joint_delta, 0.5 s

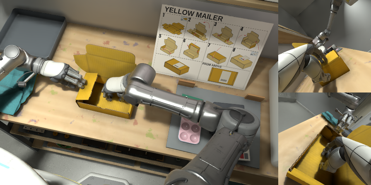R joints 49 41 -75 110 64 -45 -13, 511 -23 19, 1 0 -100, 4 100 0, 26, tips 15 30 135, 25 71 136, 7 72 135, -11 43 71. L joints 18 40 -22 99 117 -66 -76, 512 134 73, -2 -64 -76, 2 76 -65, 46, tips 13 -19 134, 26 -82 135, 7 -81 135, -11 -43 72. Torso joints 804. Base. Camera 101 -188 969, 43 7 -90, 20 -98 2

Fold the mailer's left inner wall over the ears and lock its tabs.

R491497496491499510491502t500500499i501504502m500499500r500500500 L543521416590354567650501t500500501i500500500m500499501r500501499 T499 B500500500
